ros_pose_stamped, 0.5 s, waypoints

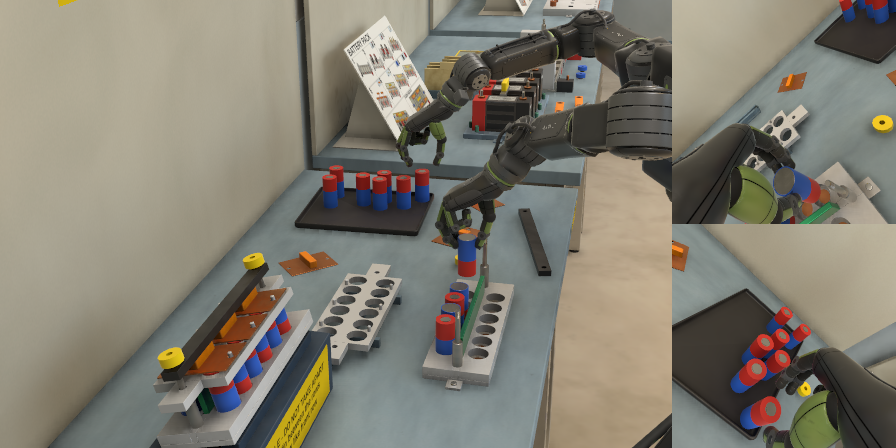R 414 -529 100, 0 0 -100, 94 -33 0, 44, tips 15 17 124, 23 76 125, 6 76 125, -10 40 66, -22 39 60. L 465 -41 129, 0 1 -100, -85 53 0, 24, tips 15 -27 124, 24 -66 125, 7 -66 126, -10 -43 56, -22 -41 51. Base. Camera 922 1377 822, -15 -90 -40, -98 18 -4
right_pose: {position: {x: 0.4137, y: -0.5292, z: 0.1000}, orientation: {x: -0.815, y: -0.580, z: -0.002, w: 0.000}}
right_gripper: {position: 0.0438}
right_thumb: {thumb_x: 0.0148, thumb_y: 0.0171, thumb_z: 0.1239}
right_index: {index_x: 0.0232, index_y: 0.0756, index_z: 0.1254}
right_middle: {middle_x: 0.0065, middle_y: 0.0762, middle_z: 0.1249}
right_ring: {ring_x: -0.0101, ring_y: 0.0401, ring_z: 0.0662}
right_little: {little_x: -0.0216, little_y: 0.0387, little_z: 0.0597}
left_pose: {position: {x: 0.4650, y: -0.0412, z: 0.1285}, orientation: {x: -0.483, y: 0.876, z: 0.003, w: 0.001}}
left_gripper: {position: 0.0236}
left_thumb: {thumb_x: 0.0152, thumb_y: -0.0272, thumb_z: 0.1240}
left_index: {index_x: 0.0244, index_y: -0.0657, index_z: 0.1252}
left_middle: {middle_x: 0.0069, middle_y: -0.0659, middle_z: 0.1255}
left_ring: {ring_x: -0.0100, ring_y: -0.0429, ring_z: 0.0558}
left_little: {little_x: -0.0218, little_y: -0.0415, little_z: 0.0506}
base: {forward: 0.0000, left: 0.0000, turn_left: 0.000}

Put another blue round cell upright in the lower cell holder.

right_pose: {position: {x: 0.4135, y: -0.5292, z: 0.1003}, orientation: {x: -0.816, y: -0.578, z: -0.003, w: 0.003}}
right_gripper: {position: 0.0440}
right_thumb: {thumb_x: 0.0148, thumb_y: 0.0172, thumb_z: 0.1239}
right_index: {index_x: 0.0233, index_y: 0.0760, index_z: 0.1246}
right_middle: {middle_x: 0.0065, middle_y: 0.0761, middle_z: 0.1249}
right_ring: {ring_x: -0.0102, ring_y: 0.0401, ring_z: 0.0655}
right_little: {little_x: -0.0213, little_y: 0.0386, little_z: 0.0597}
left_pose: {position: {x: 0.4641, y: -0.0414, z: 0.0977}, orientation: {x: -0.484, y: 0.875, z: 0.002, w: 0.000}}
left_gripper: {position: 0.0086}
left_thumb: {thumb_x: 0.0178, thumb_y: -0.0532, thumb_z: 0.1150}
left_index: {index_x: 0.0222, index_y: -0.0529, index_z: 0.1211}
left_middle: {middle_x: 0.0055, middle_y: -0.0512, middle_z: 0.1196}
left_ring: {ring_x: -0.0101, ring_y: -0.0432, ring_z: 0.0557}
left_little: {little_x: -0.0211, little_y: -0.0406, little_z: 0.0512}
base: {forward: 0.0006, left: 0.0003, turn_left: 0.000}
